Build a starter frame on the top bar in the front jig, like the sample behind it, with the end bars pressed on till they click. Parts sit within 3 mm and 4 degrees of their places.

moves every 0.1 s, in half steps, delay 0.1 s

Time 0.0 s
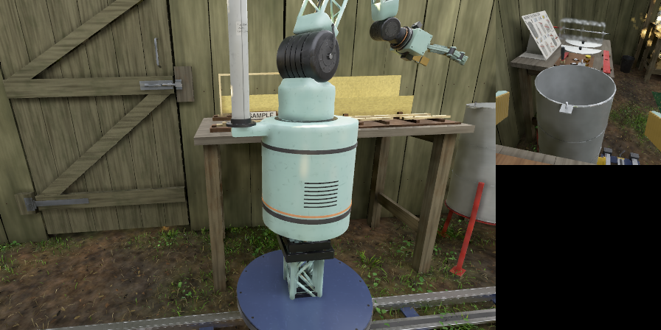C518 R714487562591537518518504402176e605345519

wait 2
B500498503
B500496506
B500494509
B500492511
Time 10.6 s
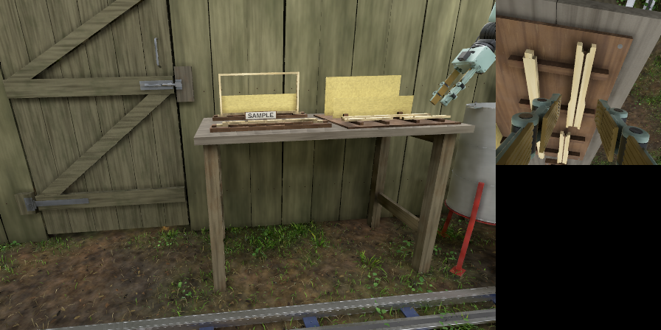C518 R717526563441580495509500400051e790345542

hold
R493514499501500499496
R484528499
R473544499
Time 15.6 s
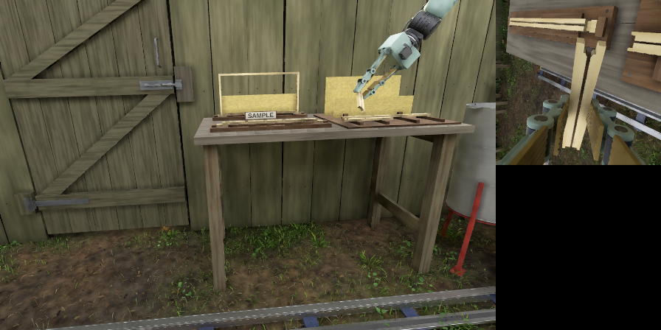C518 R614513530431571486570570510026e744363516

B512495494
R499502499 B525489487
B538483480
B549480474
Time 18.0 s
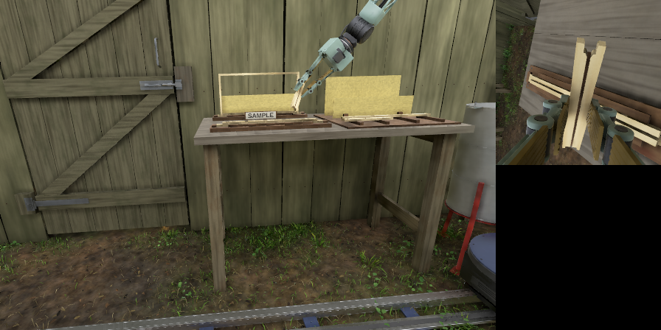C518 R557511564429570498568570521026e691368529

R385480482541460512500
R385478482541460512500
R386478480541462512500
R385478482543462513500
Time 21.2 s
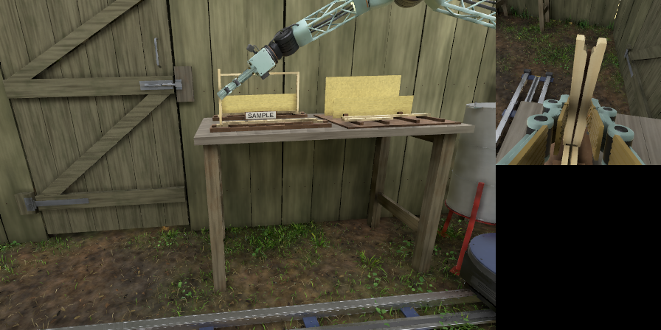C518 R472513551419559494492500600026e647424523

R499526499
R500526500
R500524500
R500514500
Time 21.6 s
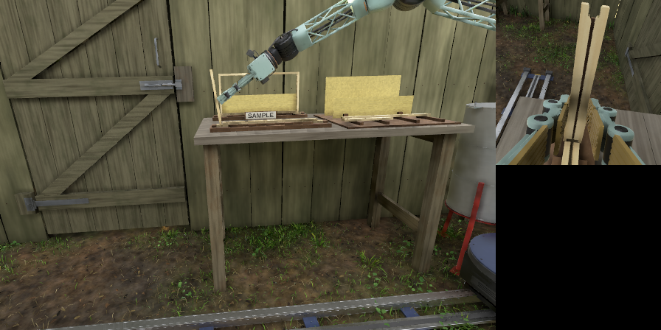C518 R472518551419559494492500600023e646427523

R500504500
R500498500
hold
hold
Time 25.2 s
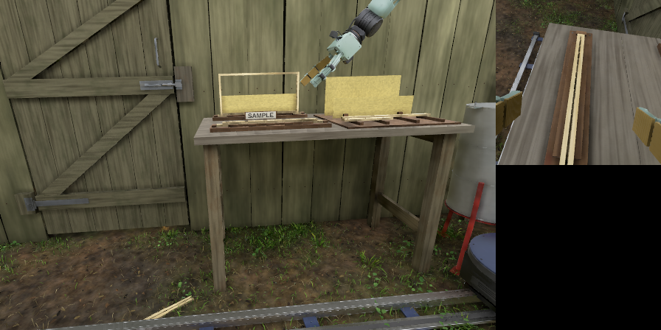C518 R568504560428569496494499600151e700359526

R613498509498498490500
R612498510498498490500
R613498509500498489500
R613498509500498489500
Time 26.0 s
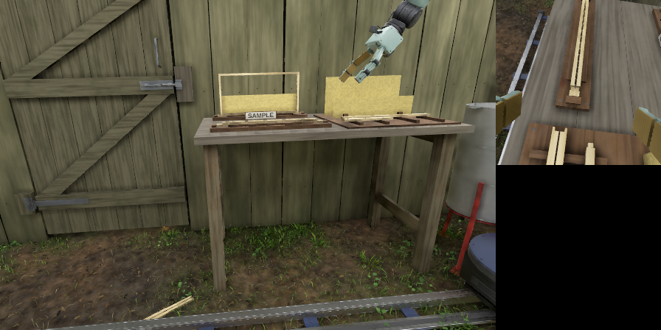C518 R615502564434575496493499600151e728343525

R612498510498498490500
R608498509498500490500
R601498508498500490500
R585500506498498490500
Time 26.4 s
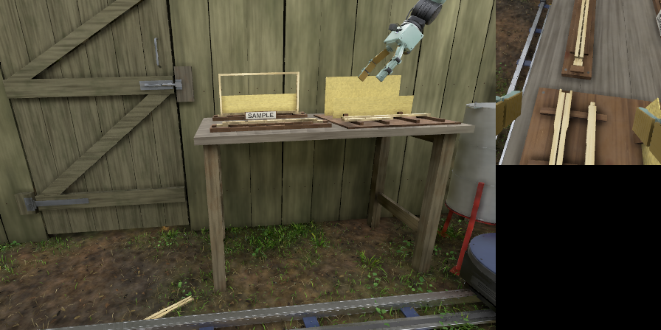C518 R638501566437578496493499600151e741338524

R570500508500498492500
R551502504
R538502503
R520502502
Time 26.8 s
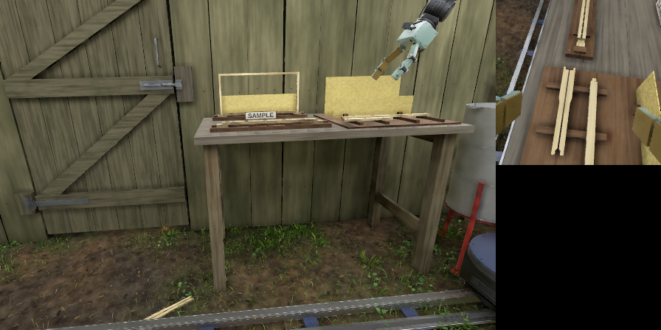C518 R654500567440580496493499600151e749335522

hold
hold
hold
R501500499
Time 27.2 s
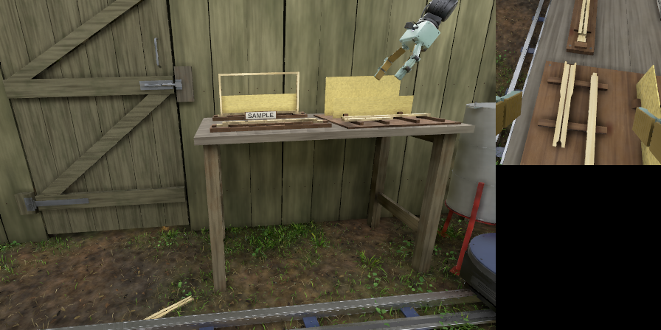C518 R656500568441580496493500600151e751334522

B502500500
B506499500
B510497500
B515496500
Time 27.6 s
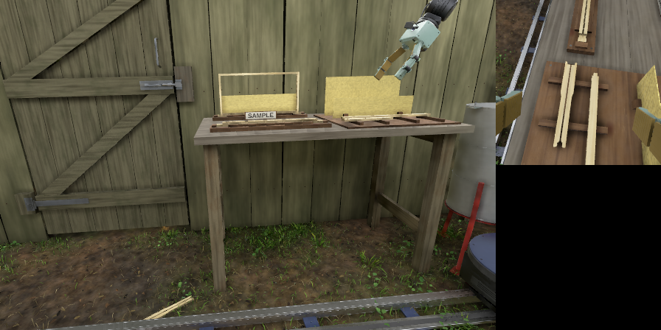C518 R655500567441581496493500600151e750334522

B519496500
B523494500
B527493500
B531493500
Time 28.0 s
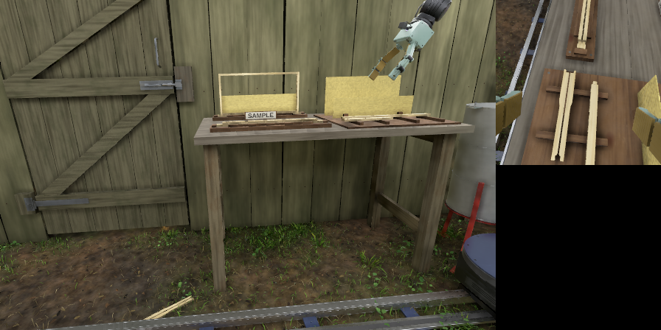C518 R648500567441581496493500600151e742334521

R499500499 B535492500
B539490500
B543489500
B546489500
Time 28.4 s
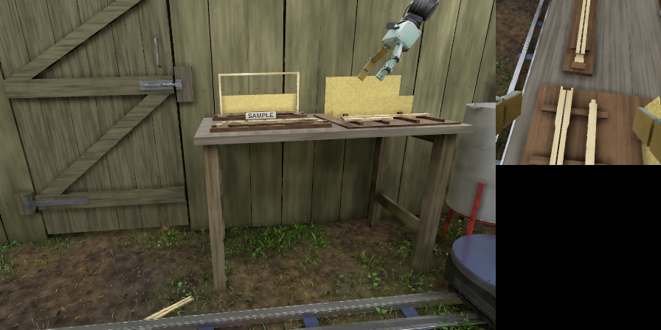C518 R633500566441581496493500600151e728334520

B549488500
B552487500
B556486500
B559486500
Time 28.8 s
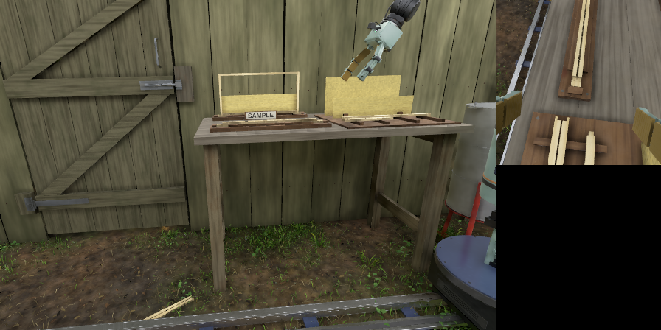C518 R612500564441581496493500600151e707334518

B561485500
B563484500
B566484500
B568484500
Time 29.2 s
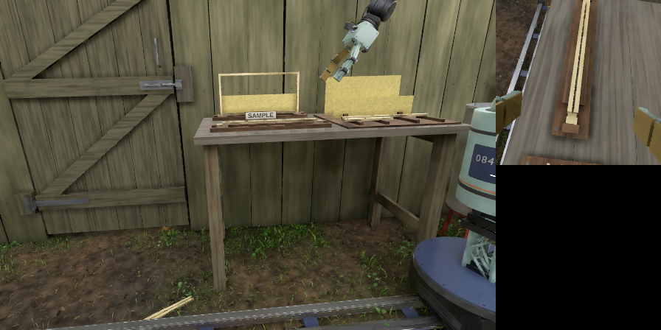C518 R586500562441581496493500600151e681334516

B569483500
B570482500
B572482500
B574482500
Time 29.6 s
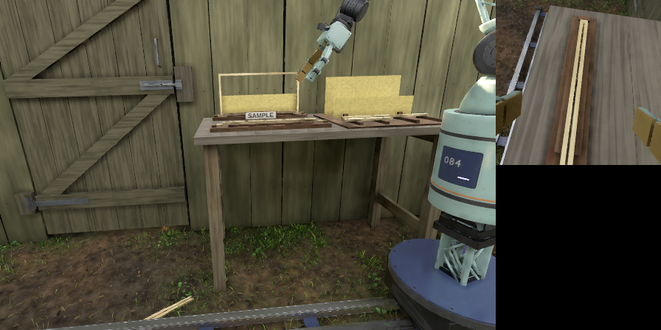C518 R557500560441581496493500600151e651334514

B574482500
B575482500
B575482500
B574481500
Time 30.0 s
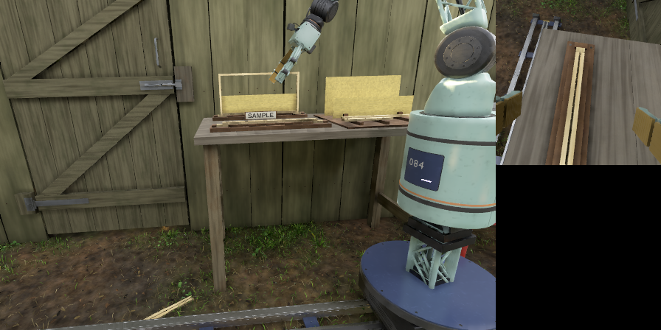C518 R525500557441581496493500600151e620334511

B574481501
B574482500
B573483500
B572483500
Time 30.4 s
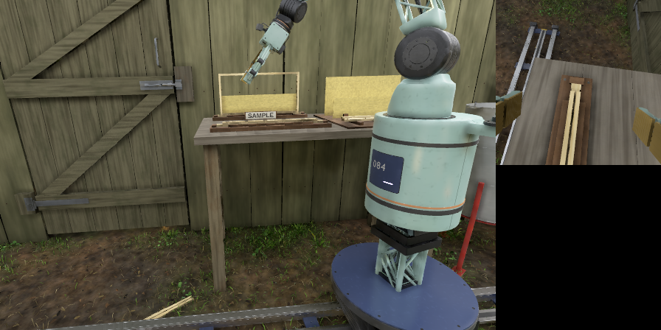C518 R493500554441581496492500600151e588334509

B571482500
B569482500
B568483500
B566484500
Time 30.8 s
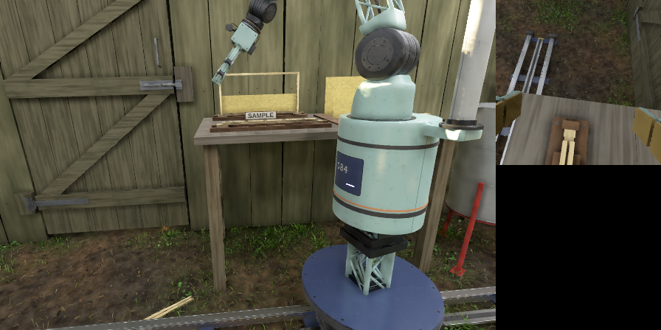C518 R462500552441581496493500600151e557334506

B564485500
B561485500
B558485500
B556486500
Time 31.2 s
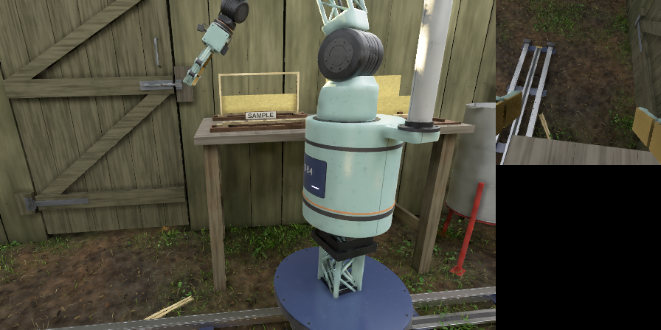C518 R435500549441581496492500600151e529334504

B553488500
B550488500
B546488500
B542489500
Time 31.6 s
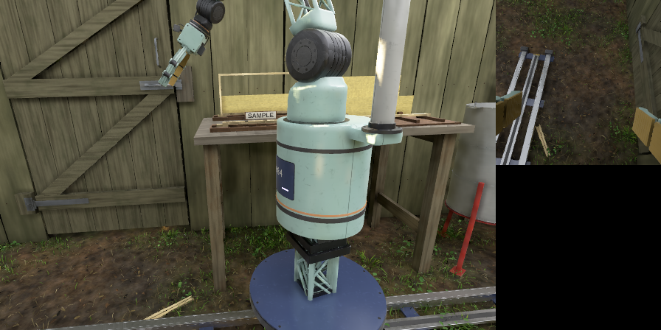C518 R412500547441581496492500600151e506334502

B539491500
B535492500
B532492500
B528493500
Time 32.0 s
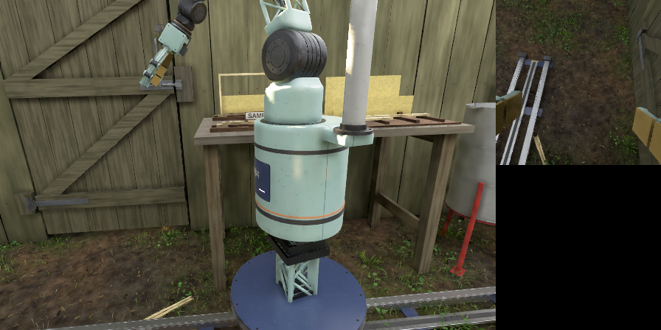C518 R395500546441581496492500600151e489334500

B523494500
B519495501
B515497500
B511498500
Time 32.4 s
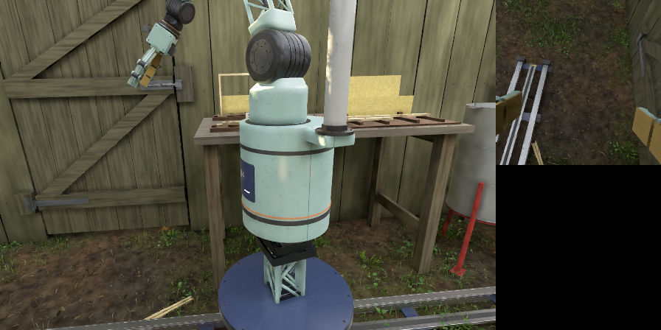C518 R384500545441581496492500600151e479334500

B506498500
hold
hold
R500518494497500497460
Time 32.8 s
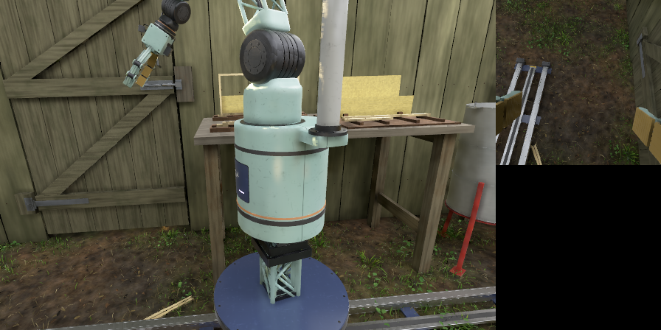C518 R381500545441581496492500600151e476334499

R497540489493502496460
R497564483487506493460
R498576479481512491500
R497584477477520489460
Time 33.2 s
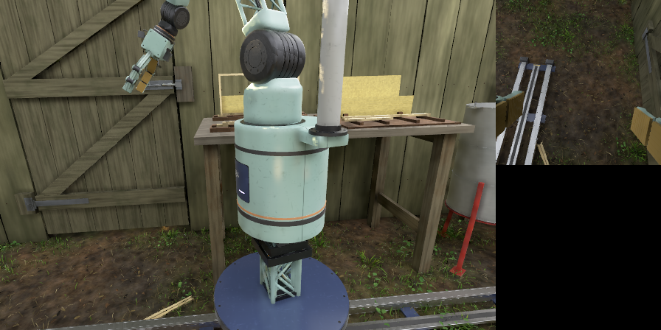C518 R381508543443582493494505600141e471337504

R497586475474526489460
R499586475474528489460
R498586476476528491460
R499586477477528489460
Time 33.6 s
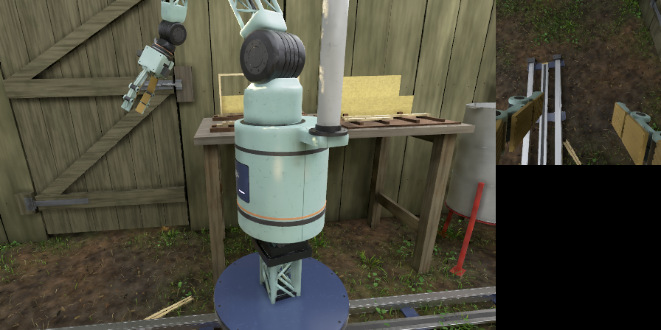C518 R380526538448584487512523597092e458346515

R501588476476530488472
R501588476477530486500
R502588477477530486500
R502590477480530486500
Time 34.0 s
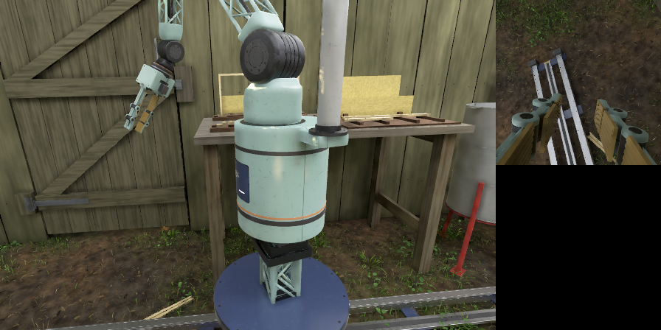C518 R380544533451586483535537586050e444358525

R504592479481530485500
R505592477481530485500
R507590479483530483500
R507594479483532483500
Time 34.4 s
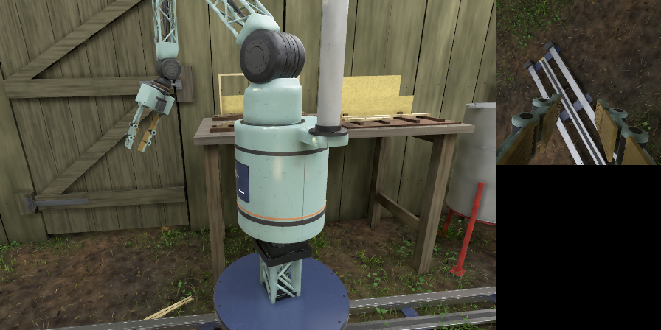C518 R381563528456588480556544570050e430372534

R507594479484532482500
R508596480485534483500
R509594479488532483500
R509598481488532483500
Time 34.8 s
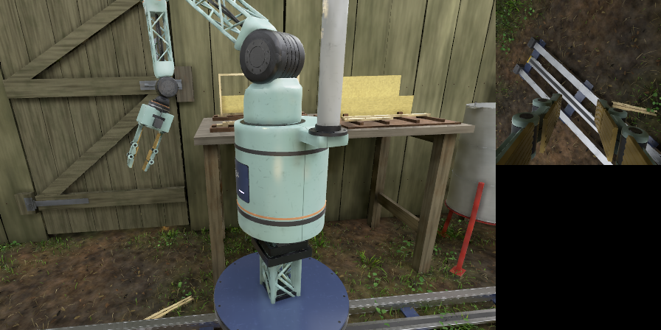C518 R382583524462590478576544548050e416389540

R511598483490534482500
R514600483490534482500
R516600480492534482500
R518602484492536482500
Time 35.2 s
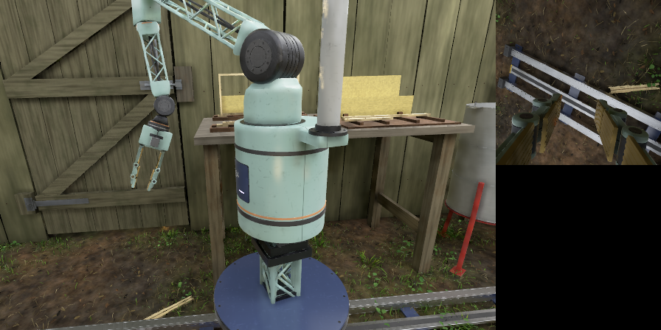C518 R384604519468592478590537524050e404409544

R519602483494536483500
R519602485495534482500
R519602485498534482500
R524604487498536482500
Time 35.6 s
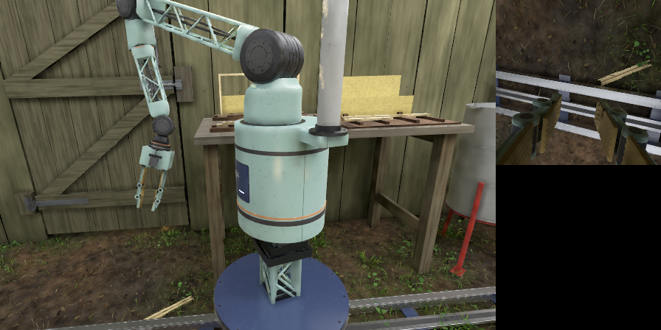C518 R388626516474594479597526498050e393430546

R527604487500536483500
R528604488500536483500
R527604489502536483500
R528608488504536484500
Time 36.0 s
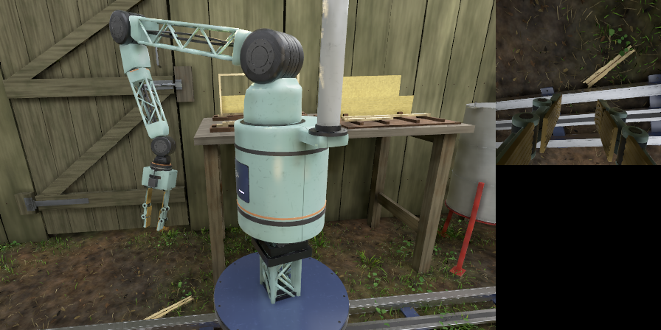C518 R393648513482597482595513473050e384452545

R528608488504536484500
R529608489505536486500
R528608491507536487500
R527610489510536487500
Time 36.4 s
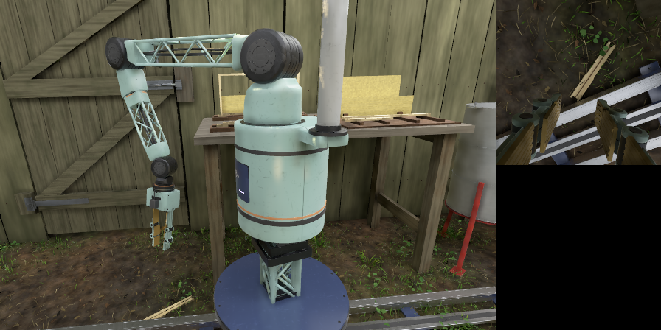C518 R400671511489599487586503448050e378475541

R527610489510536487500
R525610488510536490500
R525610491510534493500
R524606492508524494500
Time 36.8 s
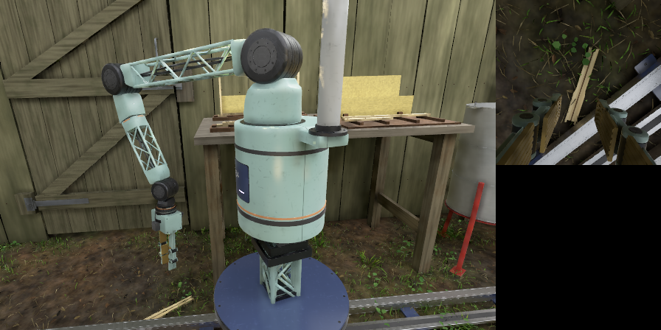C518 R405694509495600493569498428050e374499534

R521600492506512497500
R514586494506504500500
R511572497504502501500
R507552498
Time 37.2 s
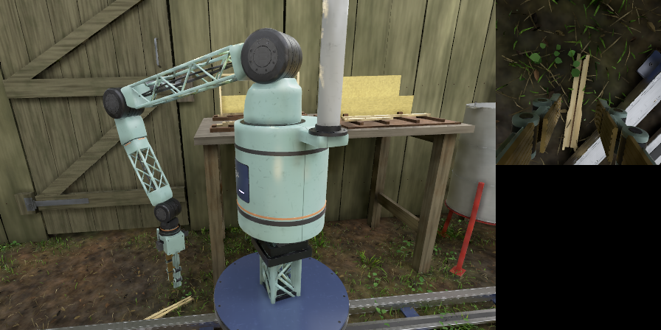C518 R409716507498600497560499420050e375520529

R504538498
R500520500
hold
hold
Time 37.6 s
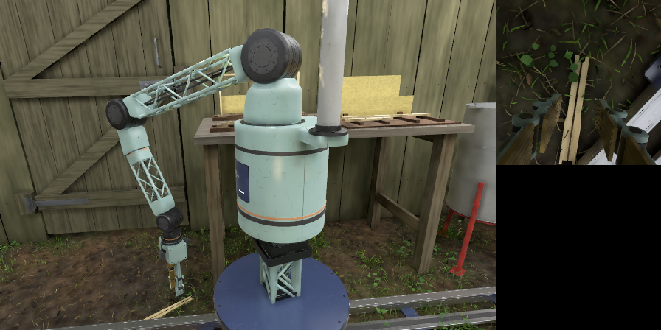C518 R410724507498600498560500420050e376529527

hold
R496512496499500501496
R490526493
R486540489
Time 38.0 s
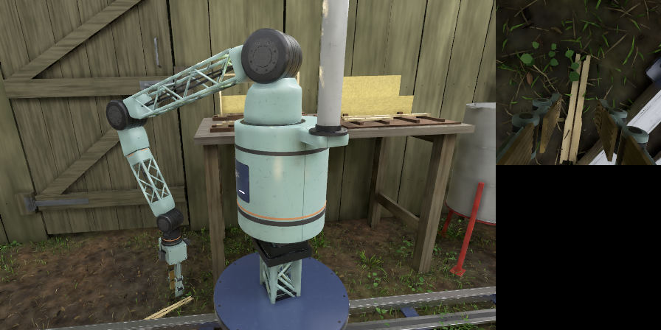C518 R410726507497600498560500420050e376530527

R483548486
R480554486501500501500
R483554486
R487550490
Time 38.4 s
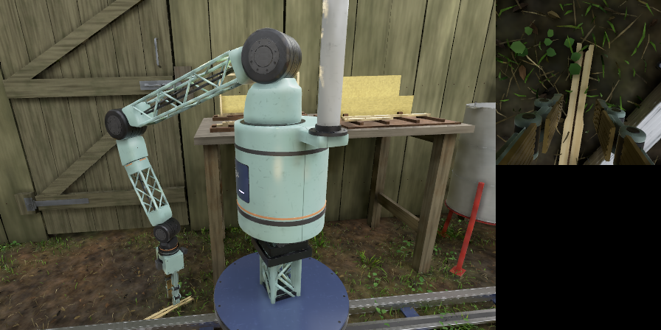C518 R406736504498600498560500420046e376538522

R493548493
R494538497
R497526497
R496512499
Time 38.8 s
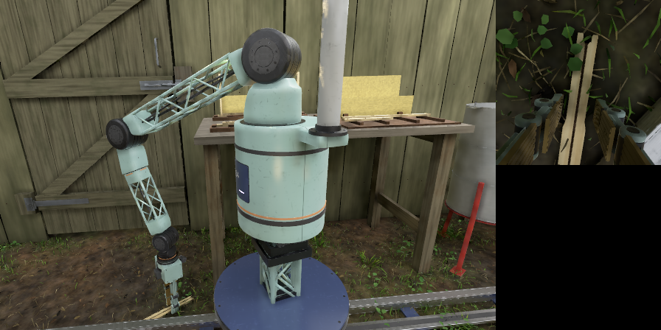C518 R404746503498600498560500420046e378546517

hold
hold
hold
R503500500500500500460
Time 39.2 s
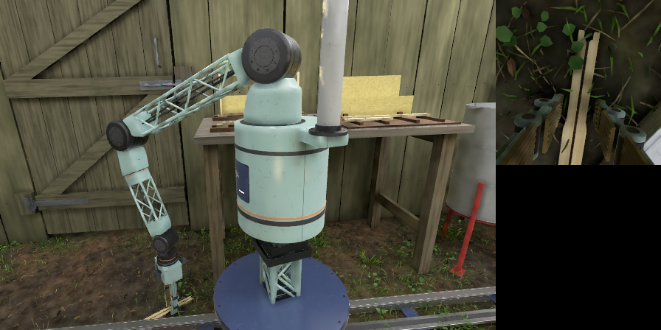C518 R404746503497600498560500420046e378548517

R501502499500500500460
R500502500500500500460
hold
R500502500500500500464
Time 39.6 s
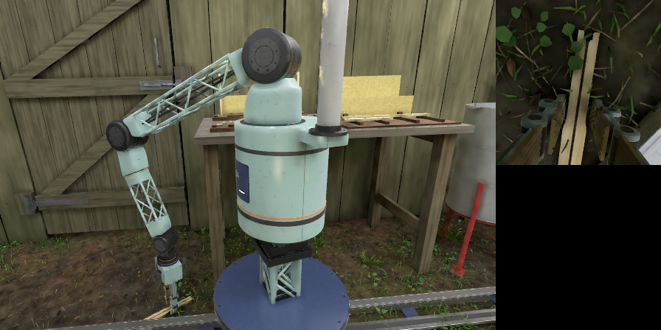C518 R404747503497600498560500420029e378548517

hold
hold
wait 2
R502486510500502500500
R502468521499504499500
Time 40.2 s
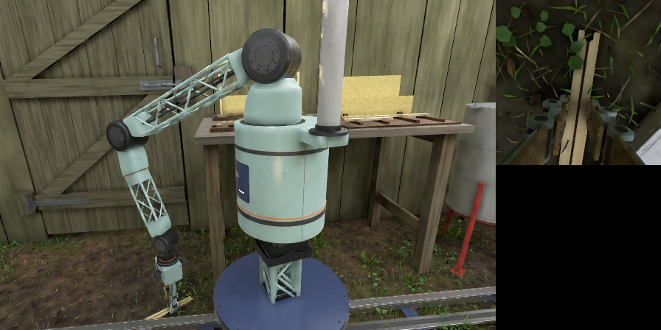C518 R404747503497600498560500420026e378548517

R501442525499506499500
R496422524498506496500
R492402520
R488392516498502496500
